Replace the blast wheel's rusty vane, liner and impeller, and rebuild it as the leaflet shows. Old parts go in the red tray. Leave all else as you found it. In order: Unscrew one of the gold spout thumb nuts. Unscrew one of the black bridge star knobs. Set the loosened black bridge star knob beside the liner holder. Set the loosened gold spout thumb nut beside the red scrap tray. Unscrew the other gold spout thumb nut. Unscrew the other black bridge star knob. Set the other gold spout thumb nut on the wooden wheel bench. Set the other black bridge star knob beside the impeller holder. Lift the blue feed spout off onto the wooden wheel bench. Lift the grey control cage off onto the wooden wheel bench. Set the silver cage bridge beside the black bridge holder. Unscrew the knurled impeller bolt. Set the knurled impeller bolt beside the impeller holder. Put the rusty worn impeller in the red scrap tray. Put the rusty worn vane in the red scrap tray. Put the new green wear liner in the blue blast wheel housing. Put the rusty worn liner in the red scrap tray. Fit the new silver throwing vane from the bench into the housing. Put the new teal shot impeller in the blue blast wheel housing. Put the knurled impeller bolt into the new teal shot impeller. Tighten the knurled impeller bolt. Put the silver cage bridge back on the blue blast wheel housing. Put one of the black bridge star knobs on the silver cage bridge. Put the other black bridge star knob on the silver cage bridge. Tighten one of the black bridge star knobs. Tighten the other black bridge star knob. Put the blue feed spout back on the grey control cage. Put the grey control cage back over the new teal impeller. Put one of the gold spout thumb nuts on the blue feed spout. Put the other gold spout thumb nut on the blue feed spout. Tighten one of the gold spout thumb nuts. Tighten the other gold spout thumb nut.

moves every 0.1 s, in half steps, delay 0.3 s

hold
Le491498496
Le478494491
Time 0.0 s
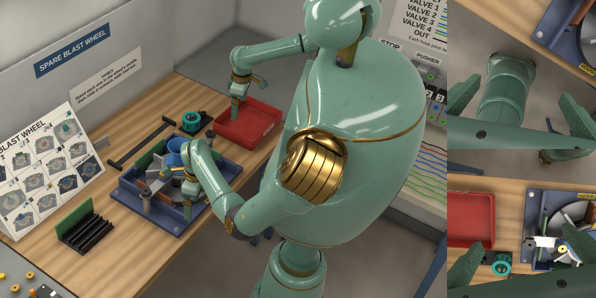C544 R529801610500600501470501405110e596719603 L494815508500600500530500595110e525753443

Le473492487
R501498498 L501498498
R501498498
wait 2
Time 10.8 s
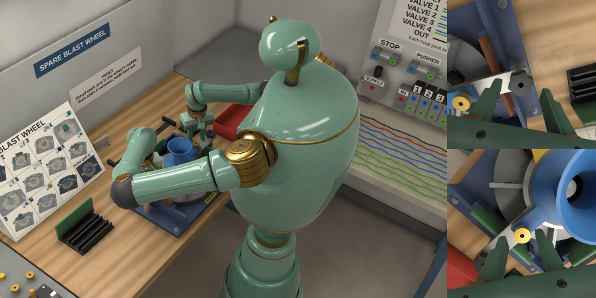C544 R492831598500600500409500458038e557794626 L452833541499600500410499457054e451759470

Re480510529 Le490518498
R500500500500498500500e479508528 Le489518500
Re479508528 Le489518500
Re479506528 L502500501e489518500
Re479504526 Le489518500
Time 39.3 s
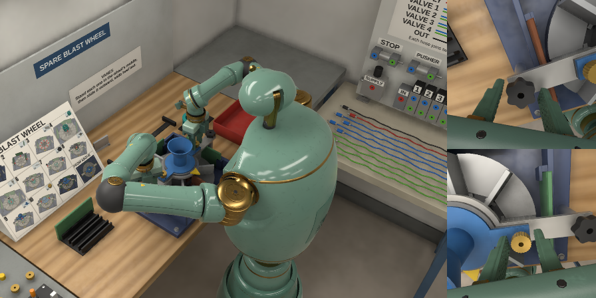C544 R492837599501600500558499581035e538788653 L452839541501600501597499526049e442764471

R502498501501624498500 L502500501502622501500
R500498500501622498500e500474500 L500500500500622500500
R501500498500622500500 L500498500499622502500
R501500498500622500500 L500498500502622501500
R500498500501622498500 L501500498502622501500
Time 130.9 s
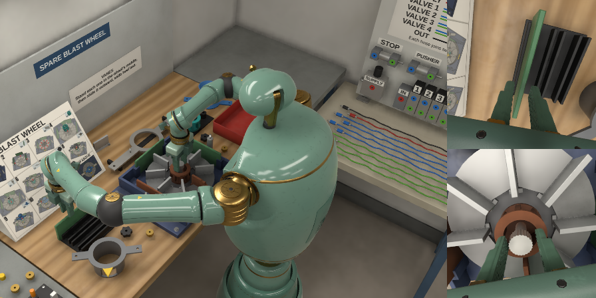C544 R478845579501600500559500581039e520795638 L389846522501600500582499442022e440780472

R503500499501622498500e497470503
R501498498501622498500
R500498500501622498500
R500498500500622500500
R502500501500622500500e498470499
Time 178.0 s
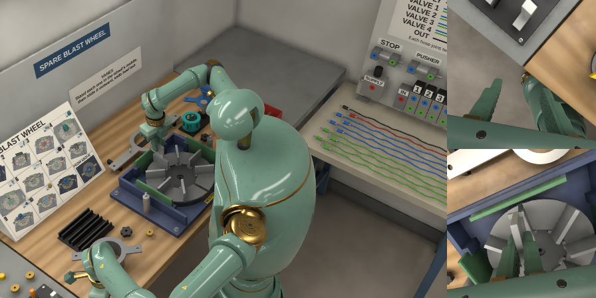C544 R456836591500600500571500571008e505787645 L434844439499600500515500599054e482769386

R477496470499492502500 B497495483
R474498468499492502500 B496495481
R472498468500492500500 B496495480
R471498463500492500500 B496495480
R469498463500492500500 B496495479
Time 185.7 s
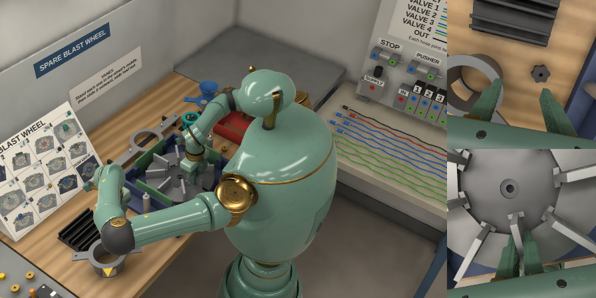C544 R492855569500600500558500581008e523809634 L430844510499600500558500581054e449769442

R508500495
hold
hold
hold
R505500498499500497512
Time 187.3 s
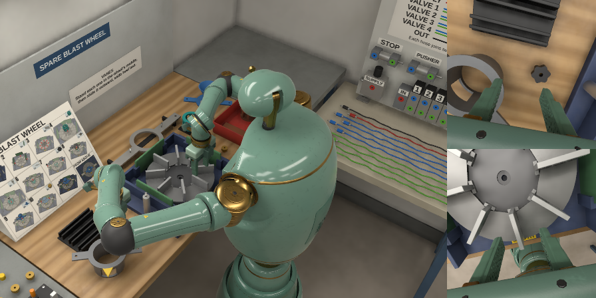C544 R496837571500600500562500578059e519793637 L430844510499600501558500581054e449769442

R485500623500544500500e585498552
R486500621502544501500e579502541
R488500622502544501500
R485500623502546501500
R485502623502546501500
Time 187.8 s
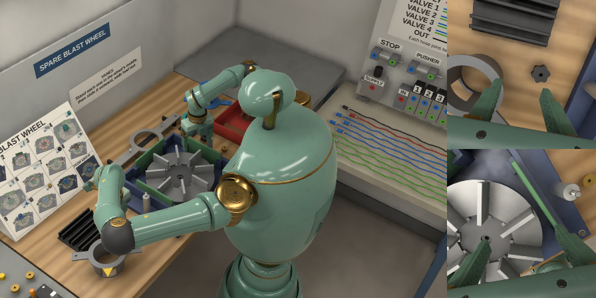C544 R492837601500600499587500549090e539791653 L430844510499600501558500581054e449769442

R485504623503544499500
R485520623502544501500
R486542621502544501500
R486560615502542501500
R487564600502538501500
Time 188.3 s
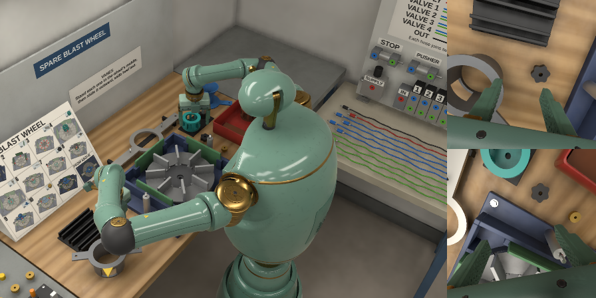C544 R489837634501600499599499510090e555790659 L430844510499600501558500581054e449769442

R491548567502526501500
R495526536504512501500
R497510514504504501500
hold
hold
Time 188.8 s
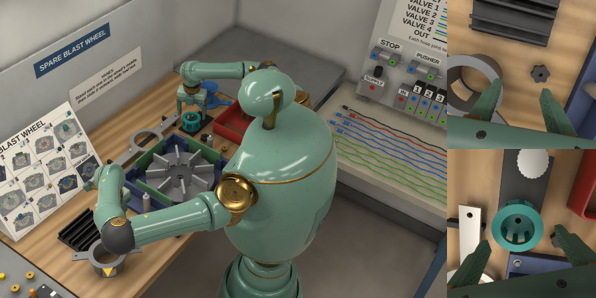C544 R486851658501600499598499479090e558795659 L430844510499600500558500581054e449769442

R500508500499500502500
R498516499501500503500
R498524499
R501530498
R502526501
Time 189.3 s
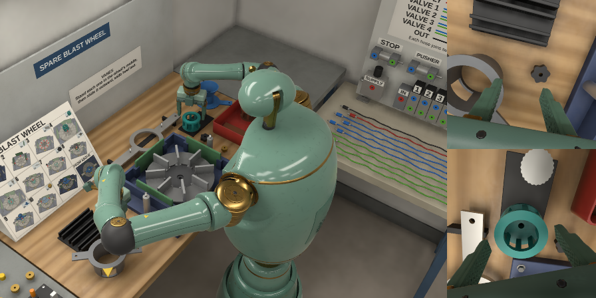C544 R486853659500600500597500478090e558796659 L430844510499600500558500581054e449769442

R502516501
hold
hold
hold
R500498500499500502460
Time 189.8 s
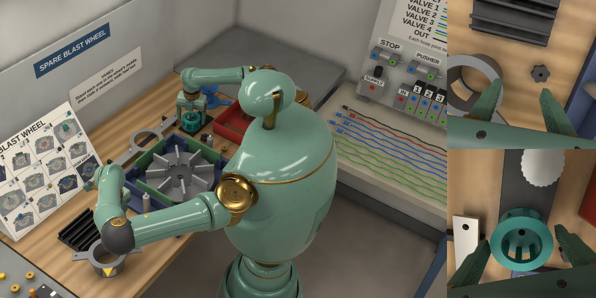C544 R486859659499600501598501478090e558799658 L430844510499600500558500581054e449769442

R500500500500500500460
R500500500500500500460
R500500500500500500490
R500500500500500500490
R500500500500500500490
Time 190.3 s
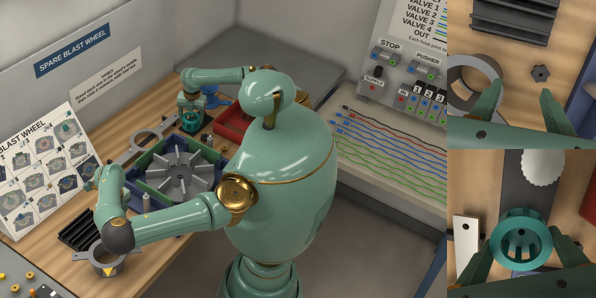C544 R485859659499600501598501478075e558799658 L430844510499600500558500581054e449769442

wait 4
R501486487
R499468470
R493434435
R490406402
R488392380500500500500
R488396375
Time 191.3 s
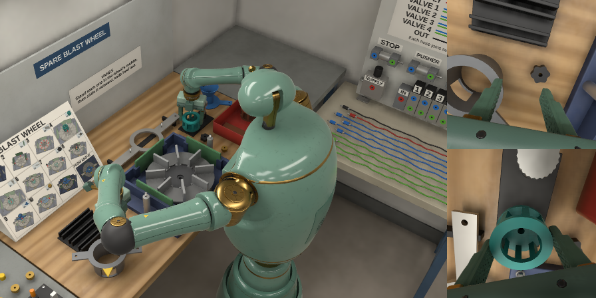C544 R485856657499600501597501478075e558798658 L430844510499600500558500581054e449769442

R488414374
R489436372
R490464370
R488480369
R487490371498498499500
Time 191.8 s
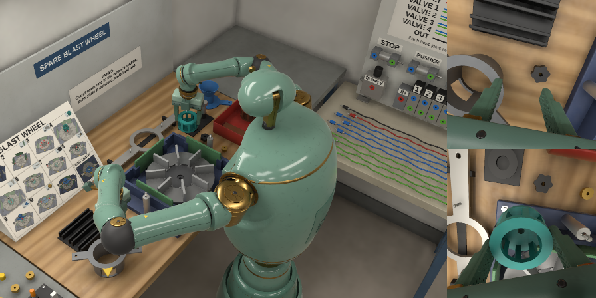C544 R482833628499600501597501477075e548786658 L430844510499600500558500581054e449769442

R488496374e418492445
R490506381500500500500e422502440
R493522395500500500500
R496548428
R497568463
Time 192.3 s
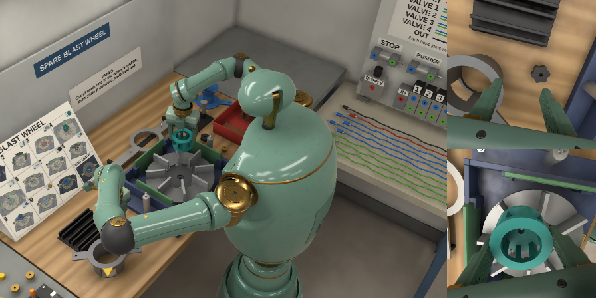C544 R479829595499600501598501478075e528781647 L430844510499600500558500581054e449769442

R501566487
R501554498
R500532500
R501514498
hold
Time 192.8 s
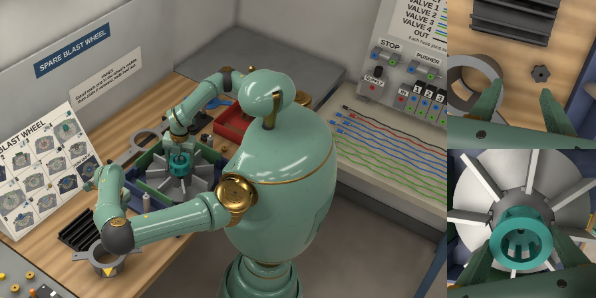C544 R478843579499600501598501478075e519790638 L430844510499600500558500581054e449769442

hold
R502496501
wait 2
R502504501495500502500
R502512501489500502500
R502514501
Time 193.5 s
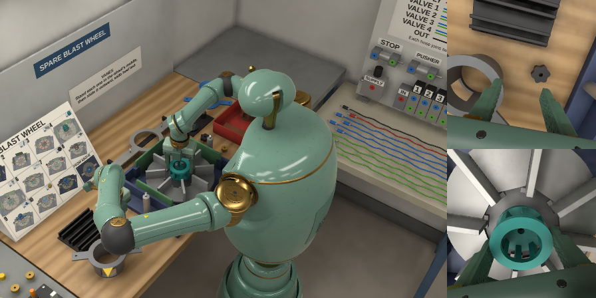C544 R478848579499600501598501478075e520794637 L430844510499600500558500581054e449769442

R502510501497500501500
R502506501
R502502501
hold
hold
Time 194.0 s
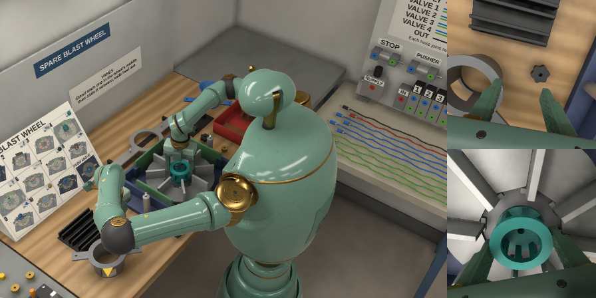C544 R478851579498600495598501478075e522798639 L430844510499600500558500581054e449769442

hold
R500500500500500500511
R502496501
R502484501
R502470501
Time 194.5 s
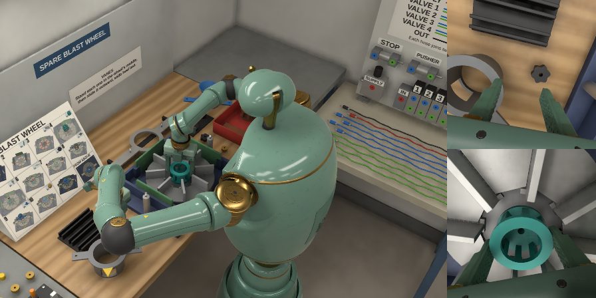C544 R478852579498600495598501478078e523799639 L430844510499600500558500581054e449769442

R502448501
R502434505500498500500e495458509
R507446526500490500500e512470520
R513472554501478498460e533490532
R518490586501466498460
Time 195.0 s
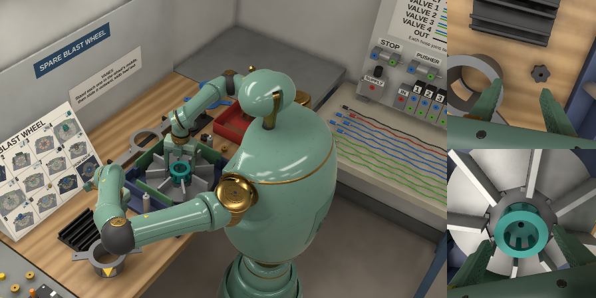C544 R478844579497600495598501478086e522794640 L430844510499600500558500581054e449769442

R525498608503458499476
R527500620502454501500
R528500622502452501500
R528500624502452501500
R528500624504452500500
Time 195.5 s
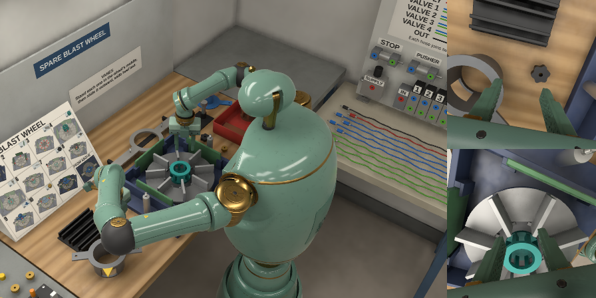C544 R482838599499600496600501505044e533791649 L430844510499600501558500581054e449770442

R526500621504454500500
R526500621504452501500e565514514
R526500623504452501500
R528500624504452501500
R526500623503452503500
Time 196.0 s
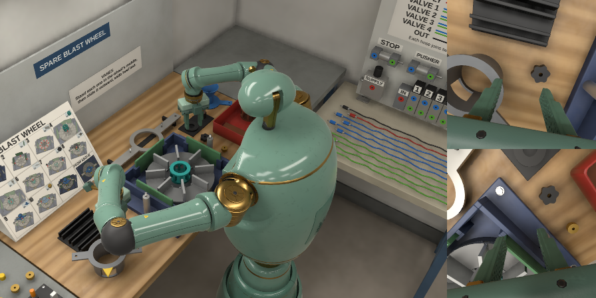C544 R489838631501600498589500546044e554793658 L430844510499600501558500581054e449770442

R525502621503454503500
R525512614504456501500
R523524603504460501500
R514528570501472503500
R507524539502484501500
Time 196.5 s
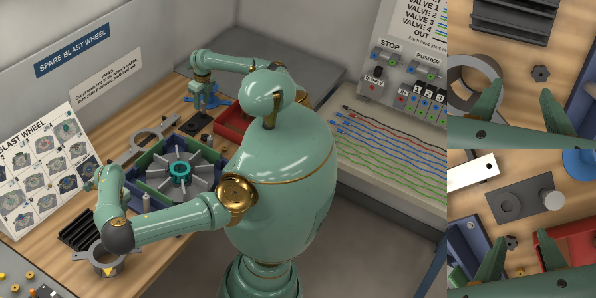C544 R496839664500600499561500579044e567796660 L430844510499600501558500581054e449769442

R501512513
hold
hold
hold
R497510501501502503500
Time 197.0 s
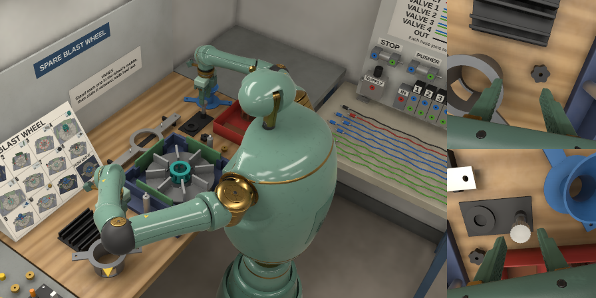C544 R499844677500600500546500589044e569799660 L430844510499600500558500581054e449769442

R495518502501504503500
R496524500
R498522499
R501518498
R503512499
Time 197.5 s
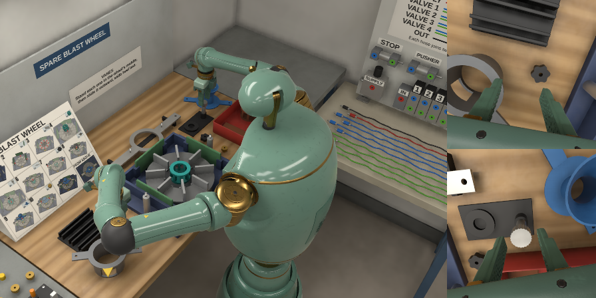C544 R498847677499600501547500588044e569800659 L430844510499600500558500581054e449769442

hold
hold
hold
R500498500500500500460
R500498500500500500460
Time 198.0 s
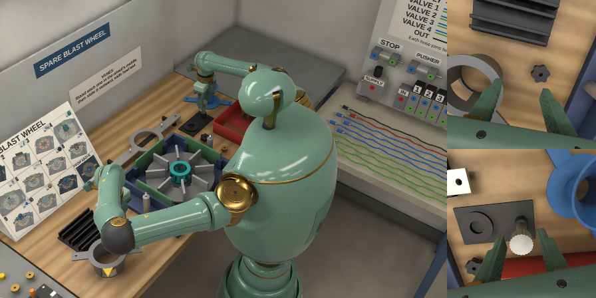C544 R498850677499600501547500588044e569802659 L430844510499600500558500581054e449769442

R500500500500500500468
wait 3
R500488500
R500470500
R501440498
R501414492500498500500
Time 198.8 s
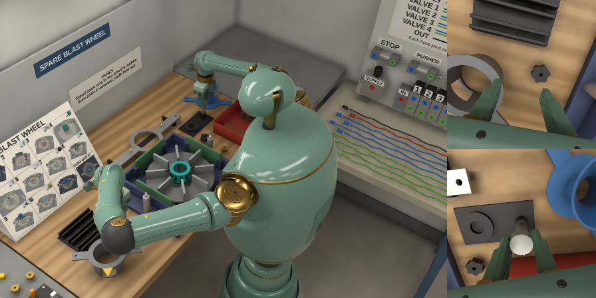C544 R498850677499600501547500588028e568802659 L430844510499600500558500581054e449769442

R497404473500488500500
R490408447500478500500
R483436414498464499500
R478464391498454499500
R475486379499448497500
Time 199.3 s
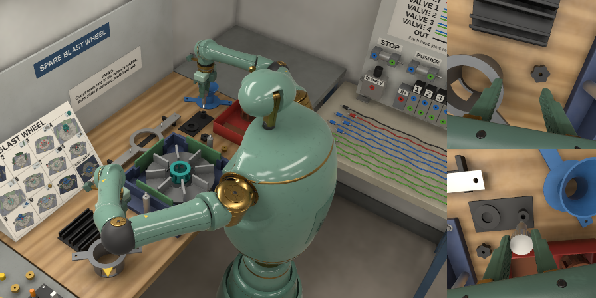C544 R498834675499600501544500590028e568795661 L430844510499600500558500581054e449769442

R474494377501446498500
R475498375500446500500
R476498373498446499500
R477498376498448499500
R475498375498448499500
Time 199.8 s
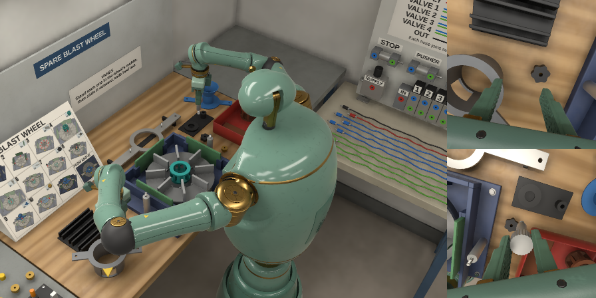C544 R492826648499600501506499600028e560791660 L430844510499600500558500581054e449769442

R474498377500446500500
R475498375500446500500
R476498377500448500500
R476498377500448500500
R476498384499450502500e421488444
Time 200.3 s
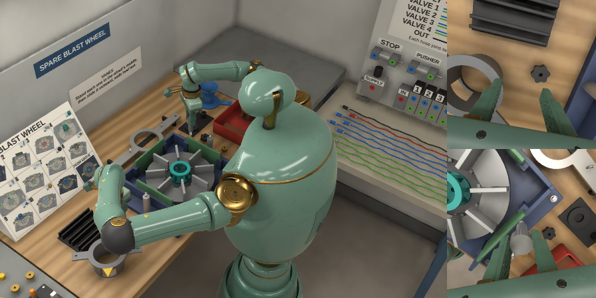C544 R485826616499600501459499591028e542793654 L430844510499600500558500581054e449769442

R479502393497454501500
R485518421498466499500
R492538454500480500500
R497550480499492502500
R500550494
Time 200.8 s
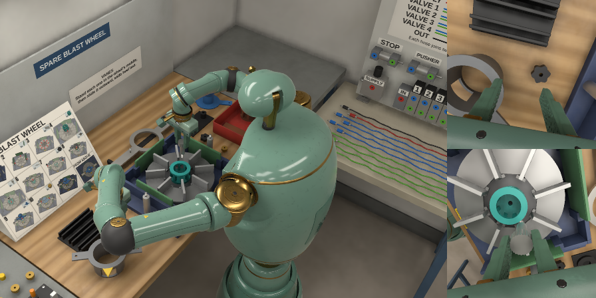C544 R479826585499600501423499564028e521791640 L430844510499600500558500581054e449770442

R501534498
R500518500
hold
hold
hold
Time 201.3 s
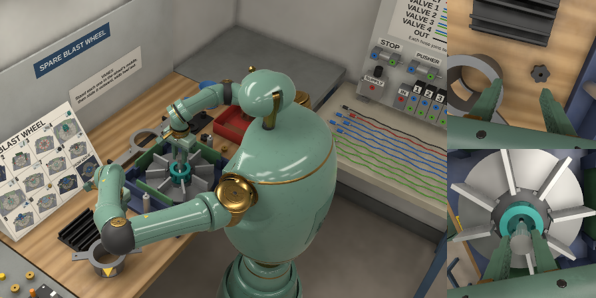C544 R478837579499600501417499556028e519802634 L430844510499600500558500581054e449770442

R502506501498500499500
R504516501
R503524499
R503528499
R501522498
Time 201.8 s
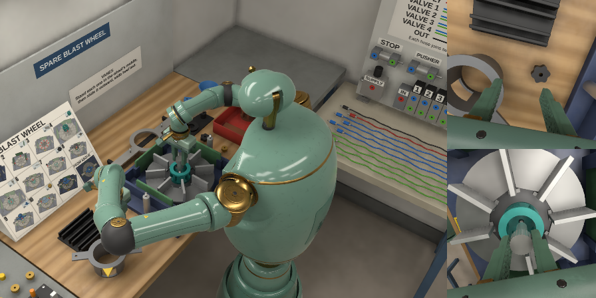C544 R478839579499600500417499556028e520803634 L430844510499600501558500581054e449770442

R500514500
hold
R500500500
hold
hold
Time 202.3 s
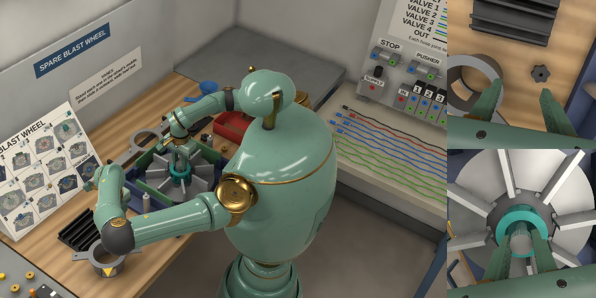C544 R478845579499600500417499556028e522808633 L430844510499600500558500581054e449770442

R500500500500548500500e499490504
R502500501503598499500
R502500501503620499500
R502500501501620498500e494464510
R502500501501620498500
R502500501501618496500
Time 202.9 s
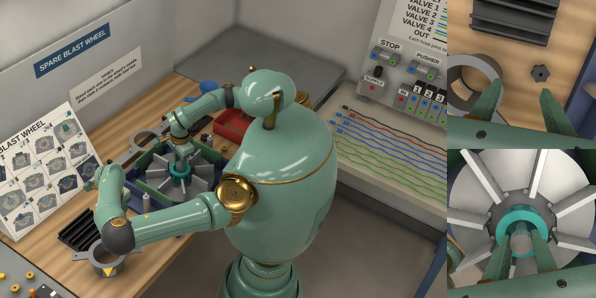C544 R478845579499600500450499587028e521806634 L430844510499600500558500581054e449769442

R503500499501618496500
R503500499501620496500e492466503
R503500499499620497500
R501500498499620497500
R501500498500620496500
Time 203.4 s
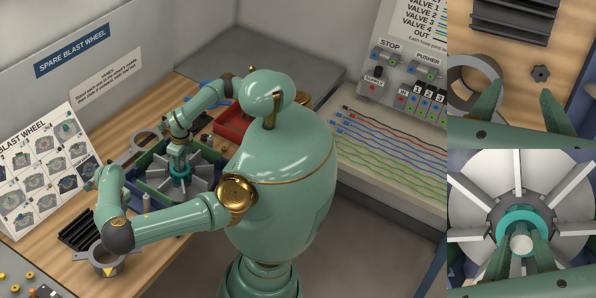C544 R478845579499600500553500585028e520796637 L430844510499600500558500581054e449769442

R501500498500620496500
R501500498499620497500e496470500
R501500498499618497500
R501500498499620497500
R501500498499620497500
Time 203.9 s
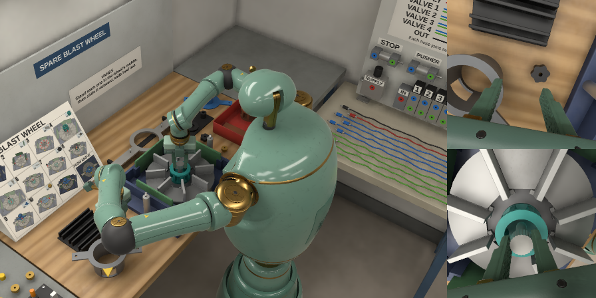C544 R478845579499600500600501492028e519786638 L430844510499600500558500581054e449769442

R501500498499620497500
R501500498497620497500e497472497
R501500498497620497500
R499498497497620497500
R499498497499618497500
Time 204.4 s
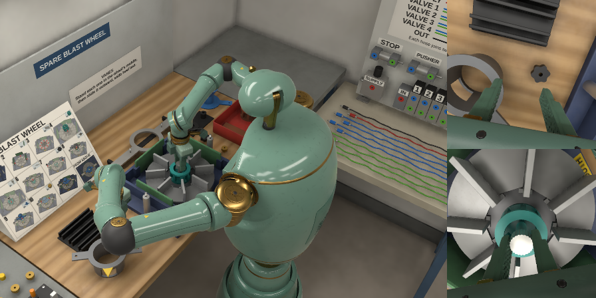C544 R478845579499600500539501408028e518777638 L430844510499600500558500581054e449769442

R498498499498620499500e498468493
R498500499498620499500
R498500499498612499500
R498498499498572499500
R498498499500526500500
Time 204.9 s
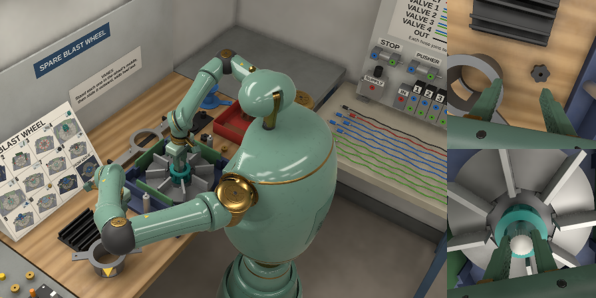C544 R478845579499600500437499423028e517768636 L430844510499600500558500581054e449769442

R498498499500504500500
hold
R498500499500494500511
R498500499498464499500
R500500500498430499500
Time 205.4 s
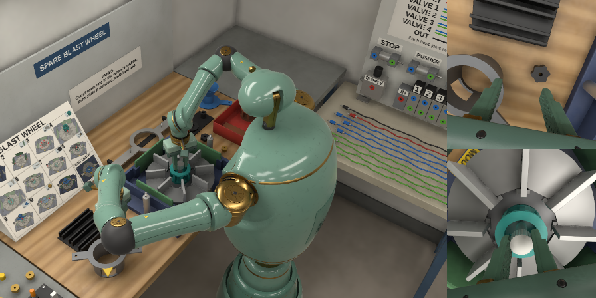C544 R478845579499600500410499456028e516763634 L430844510499600500558500581054e449769442

R501500503499402502500
R502500501499386502500
R501500498499378502500e506544513
R501498498499376502500
R502500501499376502500
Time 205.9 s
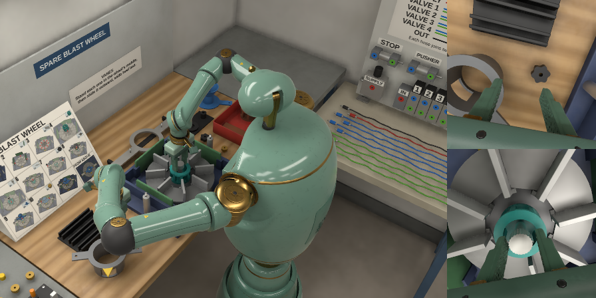C544 R477845579499600499446499416039e517768636 L430844510499600501558500581054e449769442

R502500501500378500500
R500500500502378501500
R501498498499378502500
R503500499499378502500
R502500501499378502500e504540500
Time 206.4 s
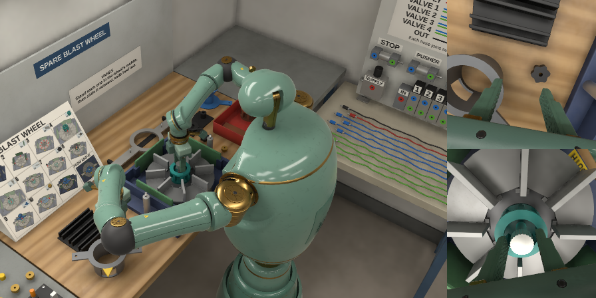C544 R478845579501600499552499415039e518778638 L430844510499600500558500581054e449769442

R500500500499376502500
R500500500499378502500
R502500501499378502500
R502500501499378502500
R500500500499376502500e503540493
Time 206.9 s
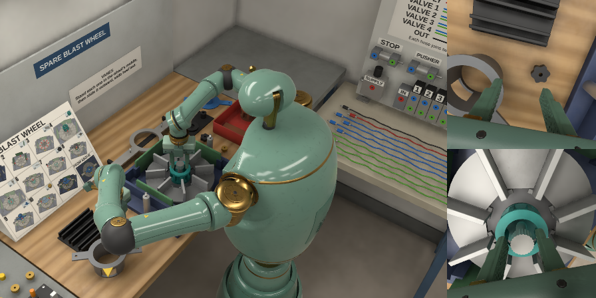C544 R478845579501600499600499510039e519787638 L430844510499600501558500581054e449769442

R501500498499378502500
R501500498499378502500
R502498501499378502500
R502498501499378502500e506540490
R501500498499378502500
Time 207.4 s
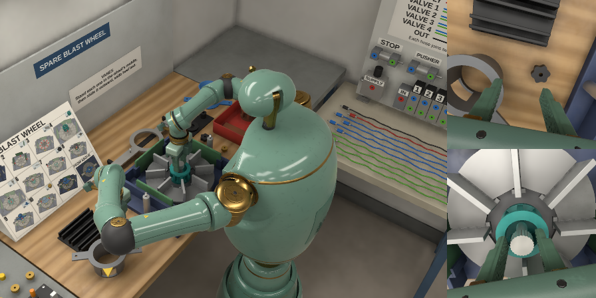C544 R478845579501600500535500594039e520796637 L430844510499600500558500581054e449769442

R501500498499376502500
R500500500499384502500
R500500500499426502500
hold
hold
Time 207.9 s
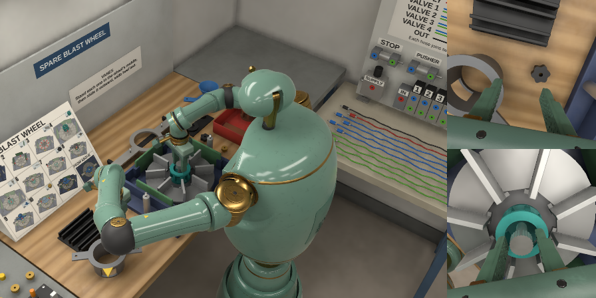C544 R478845579500600500431500573039e521806634 L430844510499600500558500581054e449769442

hold
R503498499500506500461
R504498500502520501500e499498502
R504498501502558501500
R504498501501596498500
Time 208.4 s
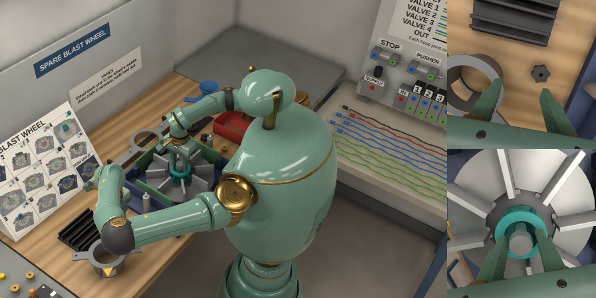C544 R478845579500600500417500556036e522808633 L430844510499600500558500581054e449769442

R504498501501614498500e493462512
R504498501503620499500
R504498501501620498500
R504498500501622498500e493462508
R504498500501620496500
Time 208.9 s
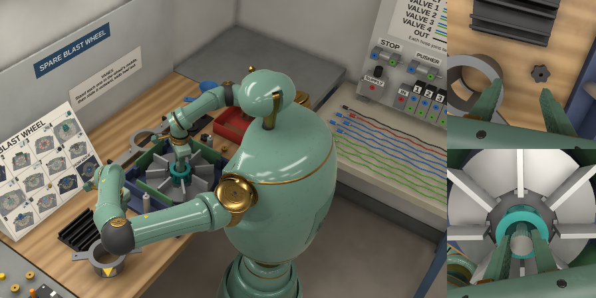C544 R478845579499600500473499596028e521804635 L430844510499600500558500581054e449769442

R504498500501620496500
R504498500501620496500
R503498499500620496500e495466502
R503498499500618496500
R503498497499620497500
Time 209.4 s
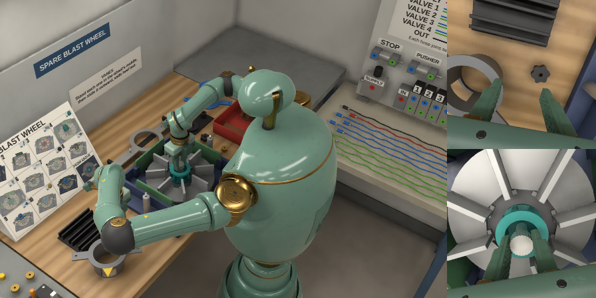C544 R478845579499600500573500569028e520794638 L430844510499600500558500581054e449770442

R503498497499620497500
R501498498499618497500e494468498
R501498498499618497500
R501498498499618497500
R501498498499620497500
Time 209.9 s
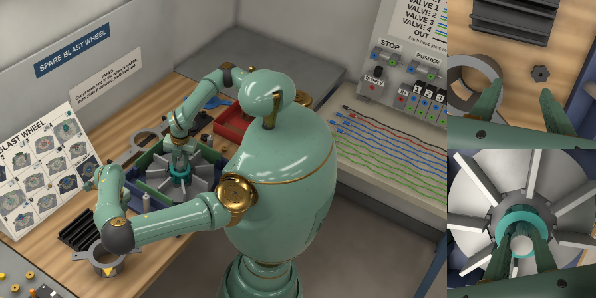C544 R478845579499600500595501468028e519784639 L430844510499600500558500581054e449769442

R499498497499618497500
R499498497499620497500e496472494
R499498497499618497500
R498498499498618499500
R498498499498620499500
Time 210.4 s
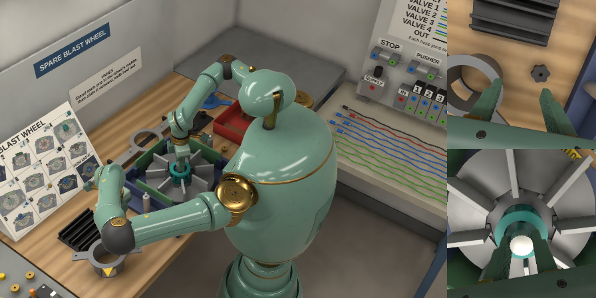C544 R478845579499600500517500401028e518775638 L430844510499600500558500581054e449769442

R498498499498618499500
R498498499498612499500
R498498499500570500500
R499498502500528500500
hold
